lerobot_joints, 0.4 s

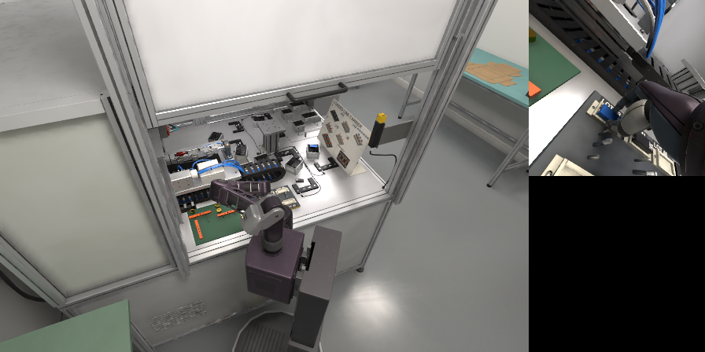R joints 85 15 122 111 -28 -65 -103, 309 -529 44, 4 -5 -100, 65 -76 6, 6, tips 13 27 104, 13 55 106, 6 38 53, -9 36 47, -18 35 43. Torso joints 731. Base. Camera -93 495 1252, 23 -69 -69, -95 -32 0
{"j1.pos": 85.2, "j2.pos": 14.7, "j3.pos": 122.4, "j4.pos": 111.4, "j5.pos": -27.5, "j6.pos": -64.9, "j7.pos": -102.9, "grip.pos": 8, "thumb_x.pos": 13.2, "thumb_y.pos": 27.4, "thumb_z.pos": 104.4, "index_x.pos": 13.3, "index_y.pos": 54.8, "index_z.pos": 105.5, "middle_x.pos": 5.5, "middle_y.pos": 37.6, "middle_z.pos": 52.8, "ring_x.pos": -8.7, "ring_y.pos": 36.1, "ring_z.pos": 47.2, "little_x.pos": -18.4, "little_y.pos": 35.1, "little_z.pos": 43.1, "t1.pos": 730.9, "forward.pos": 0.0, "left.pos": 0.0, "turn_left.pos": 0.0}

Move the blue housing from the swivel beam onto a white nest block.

{"j1.pos": 85.0, "j2.pos": 14.8, "j3.pos": 122.5, "j4.pos": 111.3, "j5.pos": -27.4, "j6.pos": -65.0, "j7.pos": -103.0, "grip.pos": 16, "thumb_x.pos": 13.0, "thumb_y.pos": 21.7, "thumb_z.pos": 104.6, "index_x.pos": 13.8, "index_y.pos": 60.9, "index_z.pos": 105.7, "middle_x.pos": 5.5, "middle_y.pos": 37.6, "middle_z.pos": 52.7, "ring_x.pos": -9.0, "ring_y.pos": 35.5, "ring_z.pos": 46.8, "little_x.pos": -18.1, "little_y.pos": 35.1, "little_z.pos": 43.1, "t1.pos": 730.9, "forward.pos": 0.3, "left.pos": -0.1, "turn_left.pos": 0.0}
